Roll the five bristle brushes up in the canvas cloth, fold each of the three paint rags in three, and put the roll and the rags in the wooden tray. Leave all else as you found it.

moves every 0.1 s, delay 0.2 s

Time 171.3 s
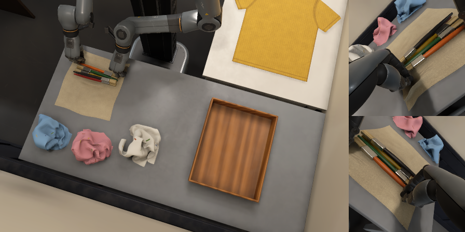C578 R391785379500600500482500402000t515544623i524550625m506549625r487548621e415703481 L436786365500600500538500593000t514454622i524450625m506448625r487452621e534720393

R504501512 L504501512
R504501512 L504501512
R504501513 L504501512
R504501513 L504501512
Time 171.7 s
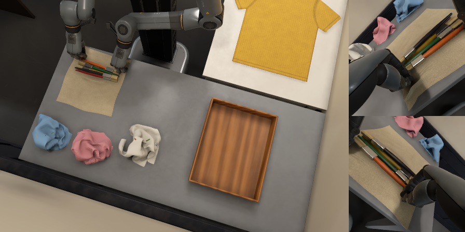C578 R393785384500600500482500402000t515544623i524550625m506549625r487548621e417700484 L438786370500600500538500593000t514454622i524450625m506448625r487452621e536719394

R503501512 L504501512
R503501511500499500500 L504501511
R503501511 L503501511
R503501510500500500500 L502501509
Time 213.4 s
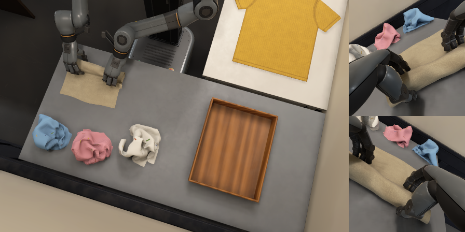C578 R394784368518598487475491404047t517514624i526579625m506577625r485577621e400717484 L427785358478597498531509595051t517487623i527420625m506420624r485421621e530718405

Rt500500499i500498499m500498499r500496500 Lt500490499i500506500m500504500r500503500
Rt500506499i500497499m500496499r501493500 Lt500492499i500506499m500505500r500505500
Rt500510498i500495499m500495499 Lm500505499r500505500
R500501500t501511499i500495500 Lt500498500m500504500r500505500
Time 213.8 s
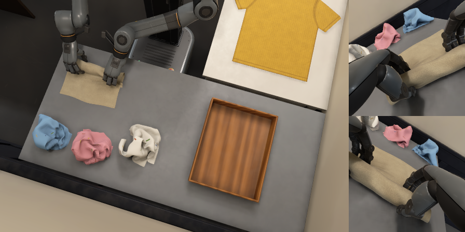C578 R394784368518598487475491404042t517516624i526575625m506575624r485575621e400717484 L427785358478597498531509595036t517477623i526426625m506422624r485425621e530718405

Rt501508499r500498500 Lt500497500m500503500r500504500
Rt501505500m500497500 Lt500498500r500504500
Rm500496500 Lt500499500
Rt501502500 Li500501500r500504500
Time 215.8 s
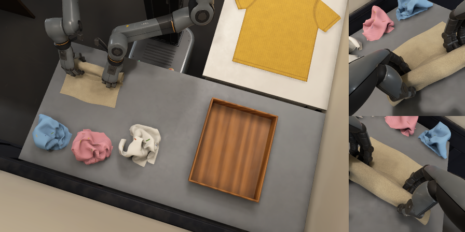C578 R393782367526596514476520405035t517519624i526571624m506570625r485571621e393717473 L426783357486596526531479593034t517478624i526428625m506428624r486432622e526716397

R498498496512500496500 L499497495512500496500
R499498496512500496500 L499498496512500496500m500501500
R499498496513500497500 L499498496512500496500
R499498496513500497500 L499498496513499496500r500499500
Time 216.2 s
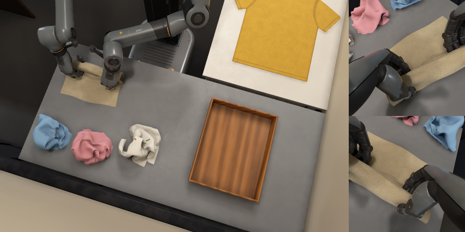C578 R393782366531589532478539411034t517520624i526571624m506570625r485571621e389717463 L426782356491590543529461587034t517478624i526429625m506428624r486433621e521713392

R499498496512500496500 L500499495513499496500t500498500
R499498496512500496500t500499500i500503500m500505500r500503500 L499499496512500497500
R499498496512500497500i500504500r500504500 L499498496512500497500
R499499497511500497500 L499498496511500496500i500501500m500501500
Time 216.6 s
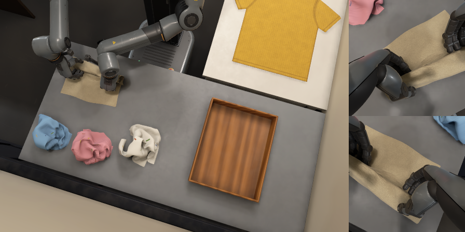C578 R393781364536580548481557420033t517520624i526571624m506569624r485571621e387715451 L426781355496580560526443578033t517478624i526429625m506428624r486432621e514710388

R499499498509500497500t500499500m500502500 L500499497508500497500
R500499498506500498500 L500499499506500498500
R500499499503500499500 L500499499
hold
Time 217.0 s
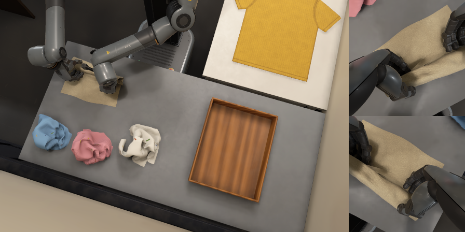C578 R392780364539570560484569430039t517519624i526575624m506575625r485575621e387713441 L426781354499570571523431568032t517477624i526429625m506429624r486432621e507706384

hold
hold
R500499500499500501500t500494500i500505500m500505500r500505500
R501499499497499501500t500489500i501511500m500511500r499511500
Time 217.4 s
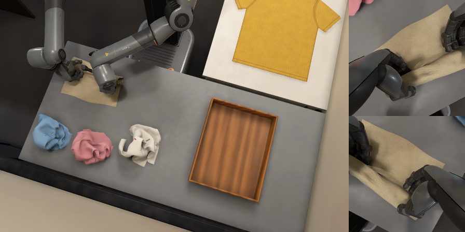C578 R392780363540569561484571431039t517519624i526575624m506575625r485575621e387712439 L425780354499569573523430567032t517477624i526429625m506429624r486432621e505705384

R502497499495498501500t500487500i501512500m500512500r499512500
R502496499494497502500t500491500m500509500
R502496498494496502500m500506500r500505500
R503496498493496502500m500502500
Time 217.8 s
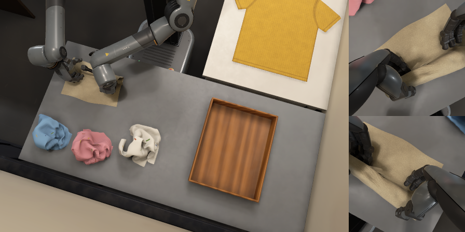C578 R393779363537572558484567427061t517508624i527586624m506585625r484586621e387713441 L425780354499569572523430567032t517477624i526429625m506429624r486432621e505705384

R503496499492497502500 L500500500
R503496500491497502500
R502498503489498503500
R502500506487499504500
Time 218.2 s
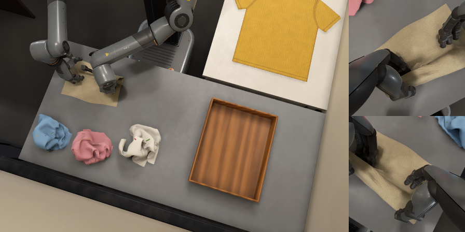C578 R393777362532580551486557419067t516505624i527588624m506589625r484589621e386714446 L425780354499569572523430567032t517477624i526429625m506429624r486432621e505705384

R502501507486500504500
R503502507485500504500
R503502507485500505500
R503502508485500505500
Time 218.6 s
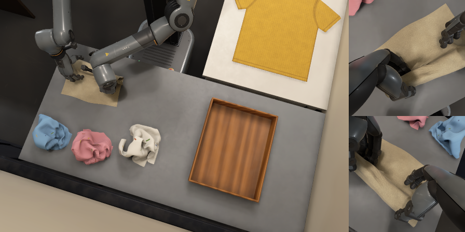C578 R394778364526590534485539409067t516505624i527588624m506589625r484589621e387716457 L425780354499569572523430567032t517477624i526429625m506429624r486432621e505705384

R502502508485500504500
R502502508485500504500
R502503507486500504500
R503505506487500504500
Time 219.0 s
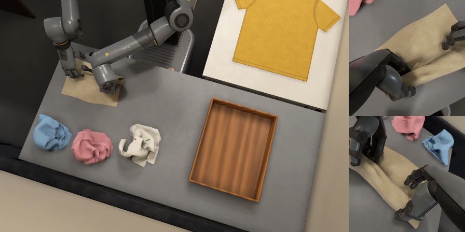C578 R395779366520597512483516403067t516505624i527588624m506589625r484589621e391717471 L425780354499569572523430567032t517477624i526429625m506429624r486432621e505705384

R502507504489500503500
R502509503492500502500
R501510503493500502500
R501510503494500502500
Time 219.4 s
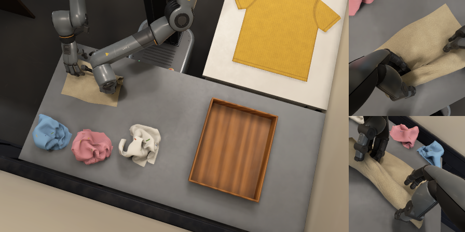C578 R395781367515599494482497402067t516505624i527588624m506589625r484589621e396717481 L425780354499569572523430567032t517477624i526429625m506429624r486432621e505705384

R501507502496500502500
R500505502497500501500
R500503501
hold
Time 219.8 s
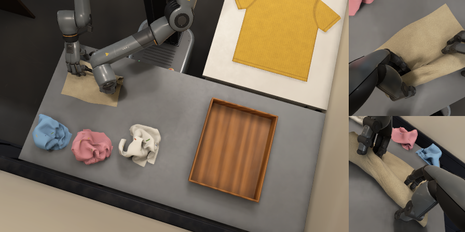C578 R396784368512598487482489402067t516505624i527588624m506589625r484589621e400717484 L425780354499569572523430567032t517477624i526429625m506429624r486432621e505705384

hold
Rt500505500i499493500m500494500r500495500
Rt500511500i499488500m500489500r501490500
Rt500512500i499487500m500488500r501489500
Rt500512500i499488500m500488500r501488500
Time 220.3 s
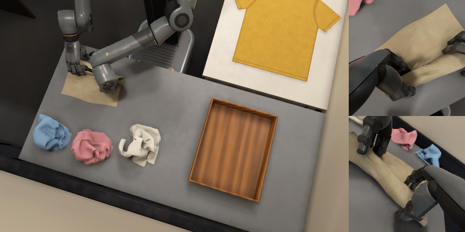C578 R395784368512598486482488402063t517505624i527584624m506586625r484586621e400717485 L426780354499569572523430567032t517477624i526429625m506429624r486432621e505705384

Rt500511500i499488500m500488500r501488500
Rt500510500i499493500m500490500r501489500 Lt500498500
Rt500510500i500499500m500495500r501494500
Rt501504500i500498500m500499500r500496500 Li500501500m500501500
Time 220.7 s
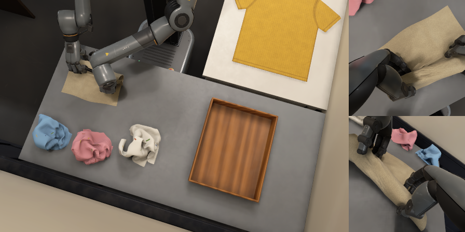C578 R395784368512598485482488402039t516516624i526572625m506570625r485571621e400717485 L425780354499569572523430567032t517477624i526429625m506429624r486432621e505705384

Rt501505499i499494499m500497499r501494499
Rt501508498i499491499m500495499r501493499
Li500501499
Rr500496500
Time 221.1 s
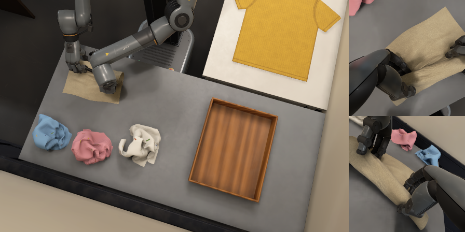C578 R395784368512598485482487402035t517518624i526571625m506568625r486567622e401717485 L425780354499569572523430567031t517477624i526429625m506429624r486432621e505705384

Rm500496499r500497500 Li500501500
Rt500506499i500496499m500495499
hold
Rt500507499i500496499r500498500
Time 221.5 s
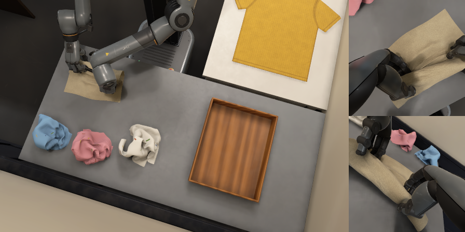C578 R395784368512598484482487403030t517521623i525566625m506567625r486562621e401717485 L426780354499569572523430567031t517477624i526430625m506429625r486432621e505705384

hold
Rr500498500 L500500501498500501500m500502500
Ri500496499 L500501501494500502500e512504501
R501504502 L501501502491500502500
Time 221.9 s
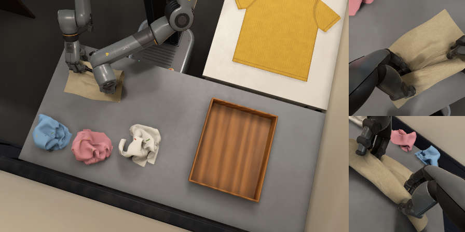C578 R395784368511598484482486403029t517521623i525566625m506567625r486561621e401717485 L426780354499569572523430568031t516477624i526430625m506429625r486432621e505705384

L501501503489500503500
L501501504488500504500
R501503502 L501501504487500504500
L501502504487500504500
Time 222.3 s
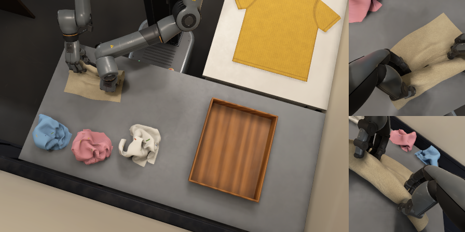C578 R395784368512598484482487402029t517521623i525565624m506567625r486561621e401717485 L426781354496579561526442577031t516478624i526430625m506430625r485431621e512708386

R500503501 L500502504487500504500
R500502501 L500501504487500504500
L501501504488500504500
L501502504488500503500
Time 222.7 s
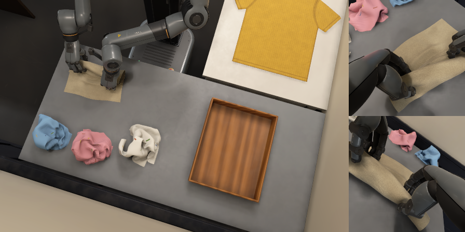C578 R395783368512598485482487402029t517521623i525565624m506567625r486560621e401717485 L426782355491589544529460587031t516478624i526431625m506430625r485431621e519712390

R500501501 L501502504487500503500
R500501501 L501502504487500504500i500501500
L501503504489500504500t501496500
Rr500499500 L501502503492500503500
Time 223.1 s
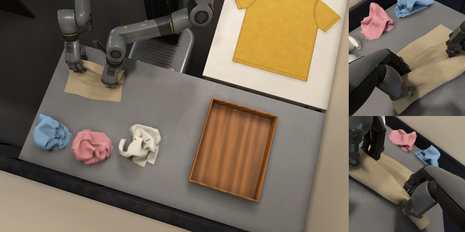C578 R395783368512598485482487402028t517521623i525565624m506567625r486560621e400717485 L426782356487595528530476592031t516478624i526431625m506430625r485431621e525714395

R500501500 L500501502494500502500e505502503
R500501500 Lm500501500
Rm500495498 Li500502500
Ri500497500m500495499
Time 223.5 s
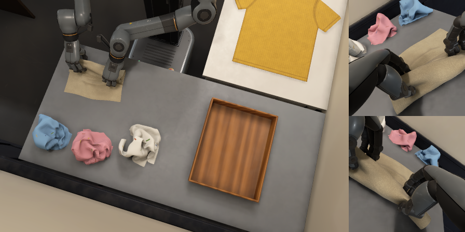C578 R395783368512598485482487402028t517521623i525564624m506566625r486560621e400717485 L427783357483597515531491594030t517477624i526431625m506430625r485431621e528716399

Rr500499500 L500501500t500496499m500501500
Rt500507499
Rt500508499i500497499
Rm500495498r500498499 Lm500502499r500501500
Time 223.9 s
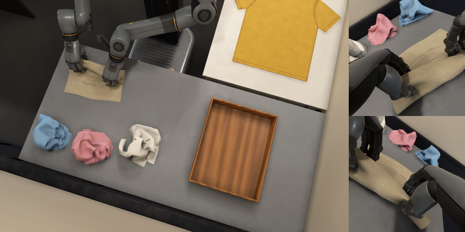C578 R395783368512598485482487402027t517521623i525564625m506566626r486559621e400717485 L427783357483597515531491595030t517477624i525431625m506431625r485431621e528716398

Ri500496499
L500501500
Lm500501500
Rt501508499m500497500
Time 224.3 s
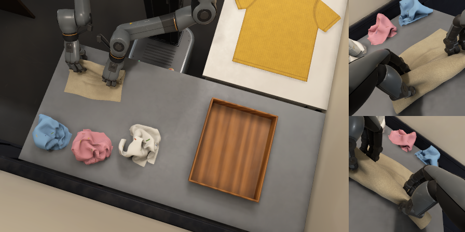C578 R395783368512598485482487402026t517522623i525563624m506565625r486558620e400717485 L427783357483597515531491595030t516477624i525431625m506431625r485431621e528716399

Rt501509499i500495499
Rt501510498m500498500
Ri499494499
Rt501507499i500496499m500500501r500503501 Lt500498500i500500499m500499500r500499500
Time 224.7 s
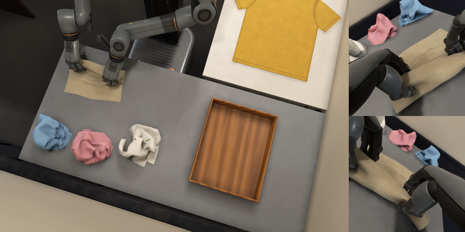C578 R395783368512598485482487402022t516524623i525564625m506561624r486557620e400717485 L427783357483597515531491595029t516477624i526431625m506431625r486432621e528716399

R500502500t501497500i501506500m500511501r499512502 Lt500505500i501493500m500493500r499492500
Rt500487500i502518500m500522501r498524501 Lt500513500i501486500m500485500r499485500
Rt500483500i502521500m500520501 Lt500515500i501485500m500485500r499484500
Rm500519500r499514499
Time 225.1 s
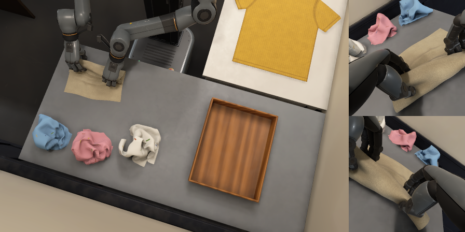C578 R395783368512598485482488402026t517523623i525567625m506565624r486565622e400717485 L427783357483597515531491595036t516479624i526427625m506427625r485427621e528716399

Rt500493500m500512499r499509499
Rm500507499
Rm500501500r500503500 Lm500499500
Rm500498501
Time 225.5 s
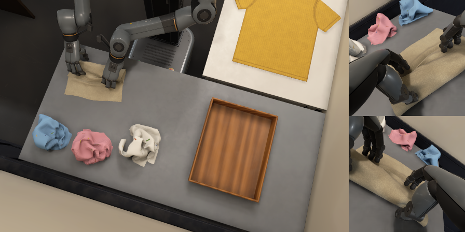C578 R395783368512598486482488402063t517508623i527585625m506588624r484585621e400717485 L427783357483597515531491595061t516492624i527414625m506414625r484414621e528716399

hold
Rm500498500
hold
hold
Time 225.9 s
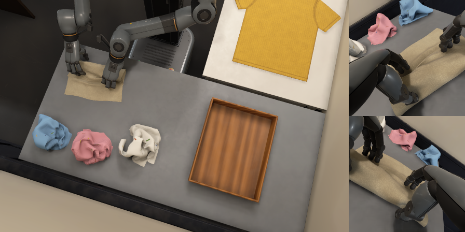C578 R395783368512598486482488402063t517507623i527586625m506587625r484586621e400717485 L427783357483597515531491595062t516492624i527414625m506414625r484414621e528716399

R500499500 L500499500
hold
hold
hold
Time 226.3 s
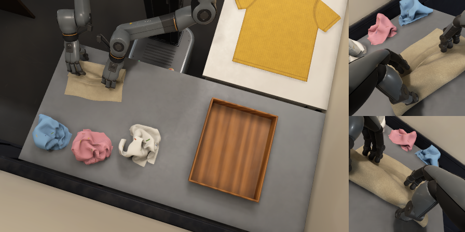C578 R395783368512598486482488402062t517507623i527586625m506586624r484586621e400717485 L426783357483597515531491595062t516492624i527414625m506414625r484414621e528716399

hold
L500499500
hold
hold
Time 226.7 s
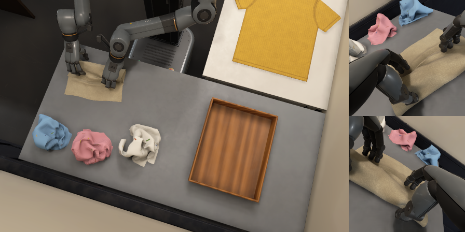C578 R395783368512598486482488402062t517507623i527586625m506586624r484586621e400717485 L426783357483597515531491595062t516492624i527414625m506414625r484414621e528716399

hold
hold
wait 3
R501497500 L500497500499500500500
R501494500 L500494500
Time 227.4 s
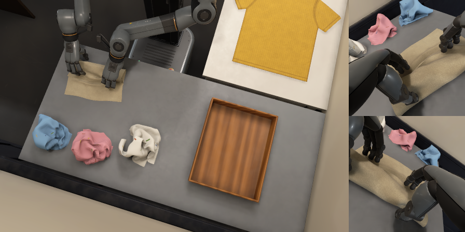C578 R395783368512598486482488402062t517507623i527586625m506586624r484586621e400717485 L426783357483597515531491595062t516492624i527414625m506414625r484414621e528716399

R500491500501500500500 L500491500498500501500
R499489499 L500489500497500501500
R499488499501500500500 L501488501497500501500
R500487499501500499500 L501488501497500501500
